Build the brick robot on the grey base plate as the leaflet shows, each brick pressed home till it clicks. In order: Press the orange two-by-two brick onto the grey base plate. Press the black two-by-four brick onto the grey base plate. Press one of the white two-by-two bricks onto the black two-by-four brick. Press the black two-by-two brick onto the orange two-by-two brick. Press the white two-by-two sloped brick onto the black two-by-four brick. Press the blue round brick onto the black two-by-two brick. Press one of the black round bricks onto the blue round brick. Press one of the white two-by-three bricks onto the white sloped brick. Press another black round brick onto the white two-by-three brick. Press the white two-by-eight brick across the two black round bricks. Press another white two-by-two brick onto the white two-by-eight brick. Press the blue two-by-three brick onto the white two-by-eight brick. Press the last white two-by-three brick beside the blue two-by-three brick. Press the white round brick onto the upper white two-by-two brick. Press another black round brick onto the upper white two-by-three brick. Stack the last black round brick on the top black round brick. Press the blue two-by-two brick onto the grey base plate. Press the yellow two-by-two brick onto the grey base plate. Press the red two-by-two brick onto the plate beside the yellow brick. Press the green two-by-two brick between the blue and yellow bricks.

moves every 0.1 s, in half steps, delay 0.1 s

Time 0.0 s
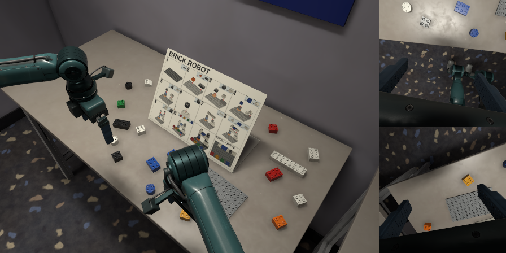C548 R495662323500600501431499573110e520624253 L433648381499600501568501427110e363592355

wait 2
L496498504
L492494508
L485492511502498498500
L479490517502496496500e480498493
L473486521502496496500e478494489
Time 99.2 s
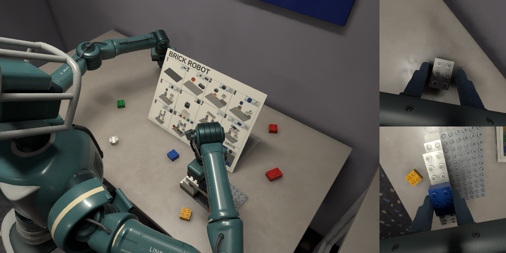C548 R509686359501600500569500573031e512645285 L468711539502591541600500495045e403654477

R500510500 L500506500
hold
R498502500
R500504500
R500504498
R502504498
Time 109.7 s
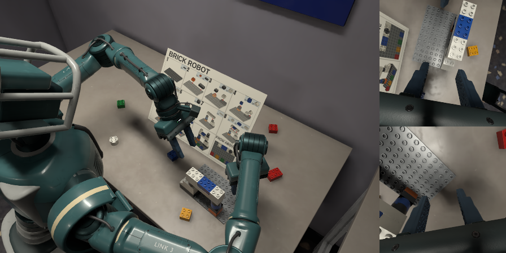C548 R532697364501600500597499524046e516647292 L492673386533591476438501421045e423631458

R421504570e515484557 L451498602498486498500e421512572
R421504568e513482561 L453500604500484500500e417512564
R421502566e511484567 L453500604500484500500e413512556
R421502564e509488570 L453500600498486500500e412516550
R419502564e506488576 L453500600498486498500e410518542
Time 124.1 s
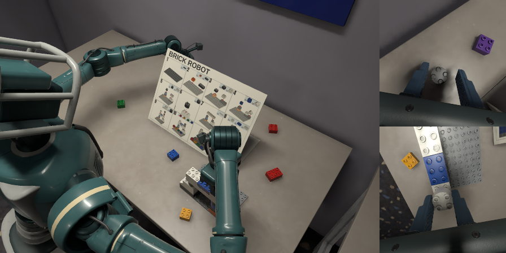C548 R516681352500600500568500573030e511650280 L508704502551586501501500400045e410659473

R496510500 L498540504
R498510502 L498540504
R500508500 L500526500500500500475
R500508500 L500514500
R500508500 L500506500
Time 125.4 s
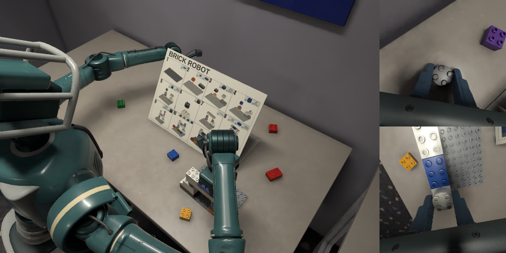C548 R516684352501600500568499573030e511651280 L508712502551586500500500400030e410663473

hold
hold
R500498500
R500494500 L500500500
R500480500 L498482500e498482504
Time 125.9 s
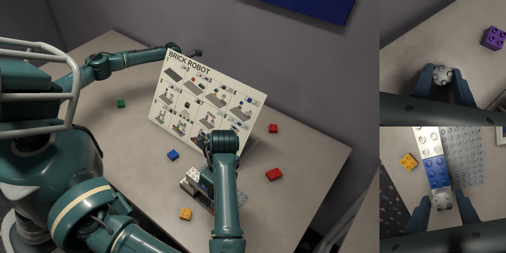C548 R516684352500600500568500573041e511651280 L508712502551586500500500400030e410663473

R502464500 L492458500
R504448498 L468436495500502500500
R506444496500500500505e502476506 L443430487500506500500
R513466489e498484500 L423434486500506500500
R521494485 L415440482498506500500
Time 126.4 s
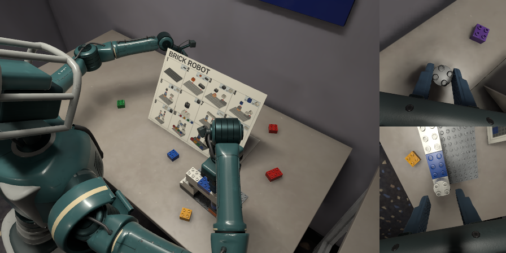C548 R518672351500600500568500573046e511647281 L496696500551586500498501400030e396654480

R515504489 L409446480498508500500
L405446480500508500500
R500500500 L407448476498508500500
L411446468498508500500
L416444458500508500500
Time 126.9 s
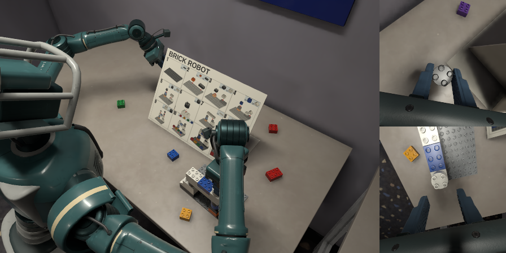C548 R520672349500600500568500573046e511648280 L473684495552586496492500400030e375651484

L424444446500506502500e428480493
L445448429498506502500
L468452412498508502500
L491460399498508500500
L509472394500508500500
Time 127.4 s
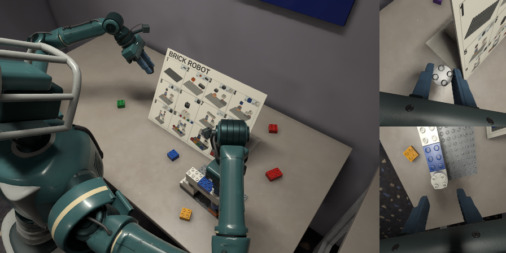C548 R520672349500600500568500573046e511648281 L458670476551586493487500401030e359646482

L523482393500508500500
L531488393498508500500
L537494396498508500500e558474499
L539500398498506500500e568470493
L541502398500506500500e575472489
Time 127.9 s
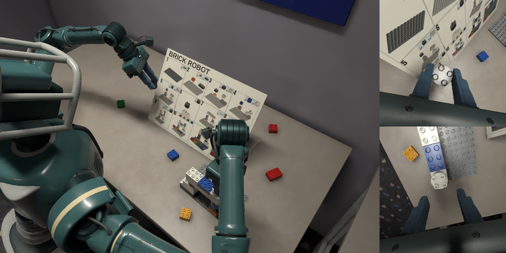C548 R520672349500600500568500573046e511648281 L466666447550586490480500402030e370641482

L543504400500508500500e581474484
L543504398498508500500e583474478
L543506398498506500500
L543506400500506500500
L545504400500508498500
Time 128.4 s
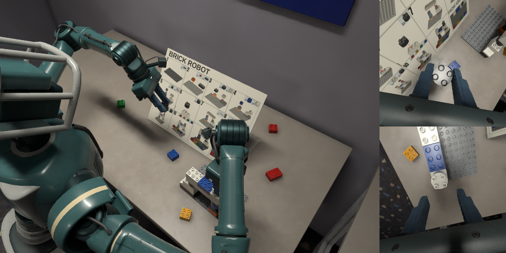C548 R520672349500600500568500573046e511648280 L477668420549586487474500403030e392633477

L543504402498506498500
L543506402498506500500e579480446
L543506400500508500500e577480438
L543506400500508500500e573486433
L543510402500506500500
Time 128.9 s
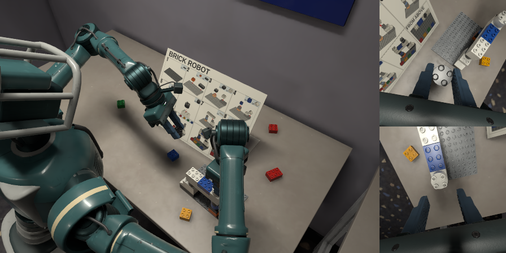C548 R520672349500600500568500573046e511648280 L490670392548586484468500405030e415628463

L543514404498506498500
L538522414498506498500
L531530427
L520534455500502500500
L507532482
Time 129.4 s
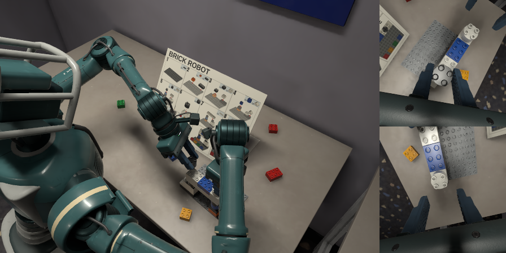C548 R520672349500600500568500573046e511648281 L500676369547586482464500407030e432629444

L502520496
L500508500
Le496494502
hold
hold
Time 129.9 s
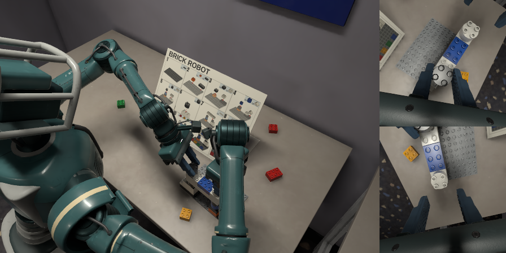C548 R520672349500600500568500573046e511648280 L500679368548586481464500407030e434631442

L500504500500500498500
L502510500502500498500
L502510500
L500508500
L498508500
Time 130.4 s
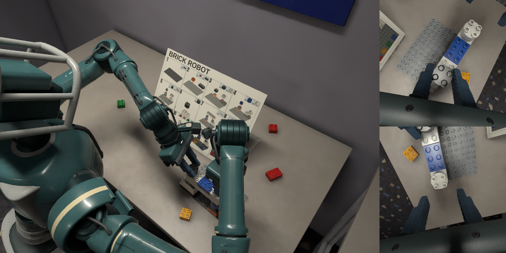C548 R520672349500600500568500573046e511648281 L501681368548586482464501407030e434631442

L500510500
L500514500
L500520500
L500520500
L500516500
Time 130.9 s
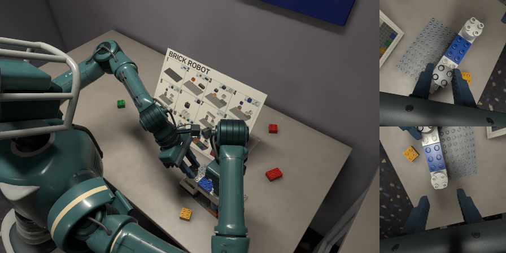C548 R519672349500600500568500573046e511648281 L500683368549585482464501407030e434632442

hold
hold
L500508500
L500502502500500502511
L500500500
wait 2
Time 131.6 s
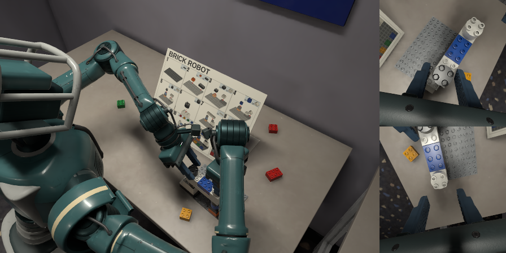C548 R520672349500600500568500573046e511648281 L500683368549585482464501407041e434632442

R500500502 L500494502
R499496518504504504500 L500474502
R498494534510510510500 L498452506
R498492544515514515500 L479446529e473472525
R498492548519518517500 L459454558500500500505e453476554
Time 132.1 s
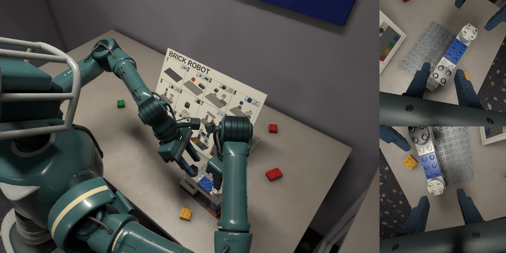C548 R519671354495600505572500569046e512648283 L500676369549585482464501407041e433630442

R496490552521520519500 L444472577e440490573
R497488554523520519500 L438488587e430502581
R500488552525520517500 L436498591e424510579
R500488552525520515500 L434502593e416516576
R500488552525520513500 L434504591e411522572
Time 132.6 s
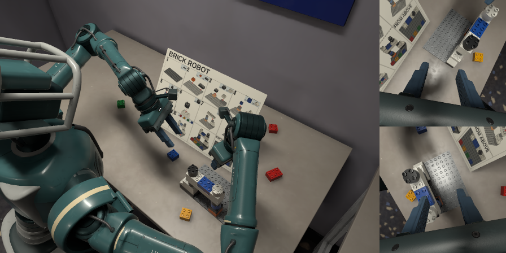C548 R519668368481594528584500555046e513648286 L484670392549585482464501407046e416628462

R500490552525518513500 L436504589e407526562
R502488552527520513500 L438506587e403526554
R502486552528520511500 L444506581
R502486552528520511500 L455506562
R502488552528520511500 L468504545
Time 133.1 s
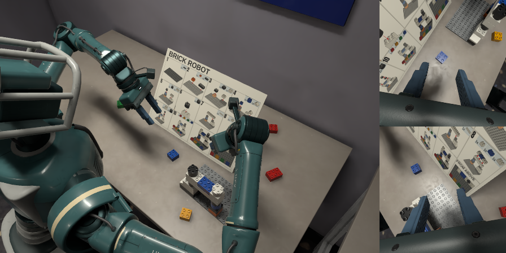C548 R519665383478581554592500539046e514650286 L467671415549585481464500407046e391634478

R502488548526518509500 L485502523
R502488542524516505500
R504490536518512505500
R503492530512508503500
R501496520508504500500
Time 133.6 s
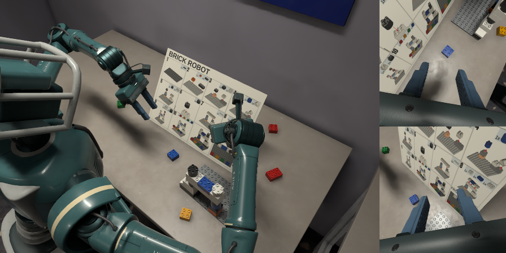C548 R519662395481567572597500525046e514652286 L464671419548586481463500407046e384637480

hold
R500500500500500500500 L500500500
hold
hold
B500498502
B499494506
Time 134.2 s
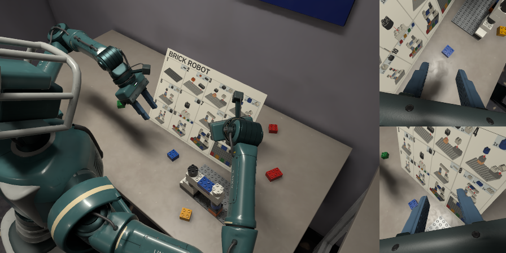C548 R519661397482565574597500524046e515652287 L464671419548586481464500407046e384637480

B498489511
R500500498 B498485515
B497482519
B496478523
B496475526
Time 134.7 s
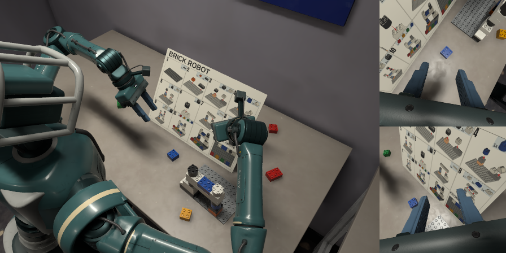C548 R521661397479565573596500528046e521652287 L464671416549586483468500405046e381637474

B496472529
B496470532
B495467535
B495465537
B495463538
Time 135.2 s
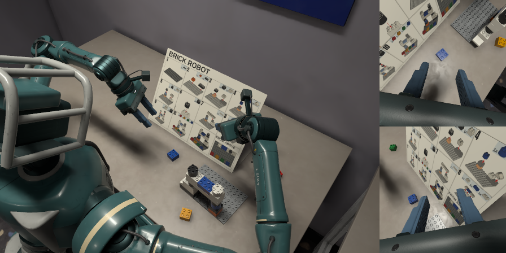C548 R523661397471565570592500539046e536652288 L465671410551586489479500402046e376637458

B495462539
B495462539
B495462540
B494463539
B494464538
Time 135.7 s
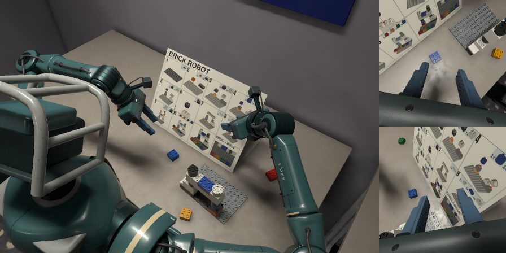C548 R527661398461565565585500552046e556652292 L468671402552586497494500400046e373637436

B495466536
B496468534
B496470531
B496472529
B496475526
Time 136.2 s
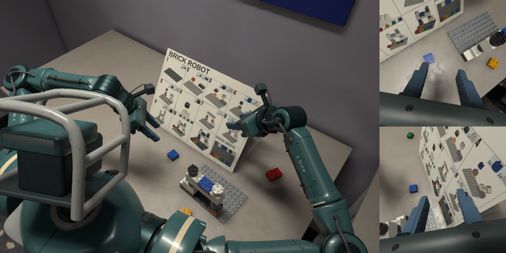C548 R531661400452565558577500564046e576652300 L471671395552586505509500400046e372637413

B497479522
B497483518
B498487514
B498491510
B499495505
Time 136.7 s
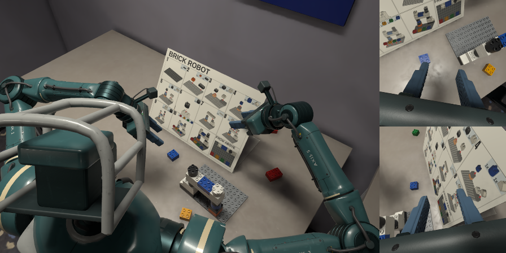C548 R532661401448565555572500569046e583652303 L473671392551586508515500401046e373637405

hold
hold
R522500493 L504518508498496508500
R547502484 L507534514497490516500
R571514477498500498500 L509544516495486524500
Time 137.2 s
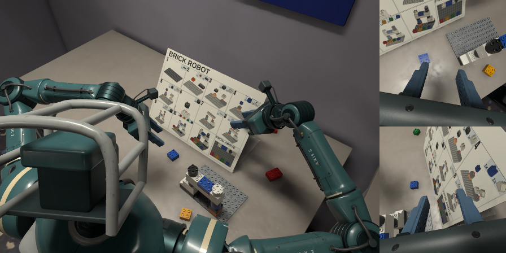C548 R534661400447565554571500570046e584652303 L474673393549587509518500402046e375637404

R583526478 L507546518493482530500
R582540494498500498500 L507544518491480532500
R573552513496500498500 L505542516491480532500
R550560542 L503538512489482529500
R525564565498500498500 L502532510489482529500
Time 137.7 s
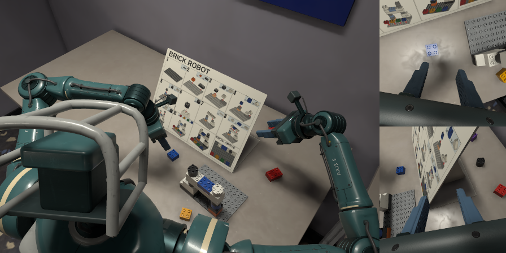C548 R555670398448567553571500570046e585656297 L476685398523597508534500406046e390636407

R506562578498500496500 L502530510487480529500
R496556582498502496500e488506576 L504530510487480529500
R488552584498502498500 L505534512485480527500
R486548585498502498500 L507540512483482527500e552516500
R482550589 L507542514485482525500e552518498
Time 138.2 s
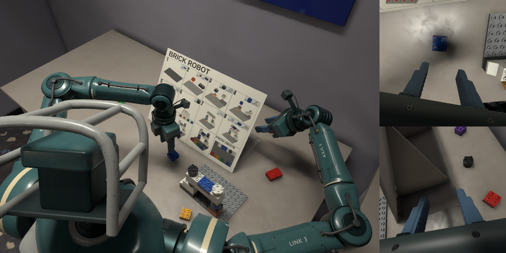C548 R557686418449569551571500570046e582659315 L477693401495600497551500414046e405637408

R480544589498500496500 L507538512485484521500e546522498
R476542589498500496500 L508532510487488517500
R474540589 L506528510491492512500
R476536583498502498500 L504516506498496506500
R476530575
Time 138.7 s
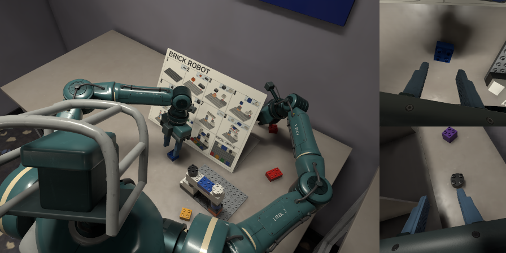C548 R551700445451571549571501570046e566663345 L479703404477596481563500422046e417644408

R479520559
R486514543500502498500
R493504524
R498500508
L500500500
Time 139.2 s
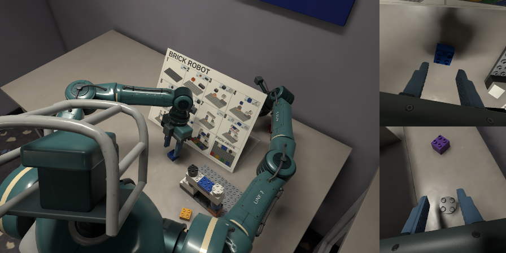C548 R547704456452573549572501570046e554663356 L479704404477596482563500422046e417644408

hold
hold
hold
R498500500
hold
hold
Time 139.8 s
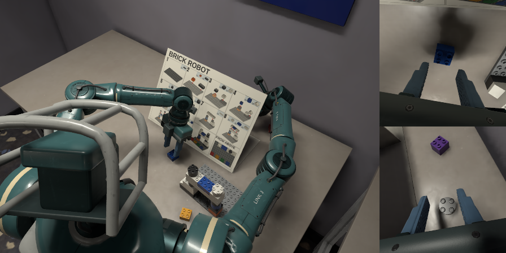C548 R547704456452572549572500569046e554663356 L479704404477596482563500422046e417644408

hold
R504520502
R508540502
R504540500
R502528500
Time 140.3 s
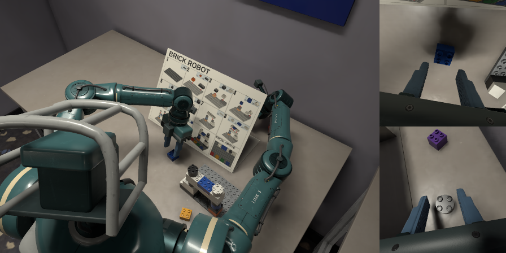C548 R548710457452572549572500569046e553665357 L479704404477596482563500422046e417644408

R500514500
hold
hold
R500500500500500498475
R500500500
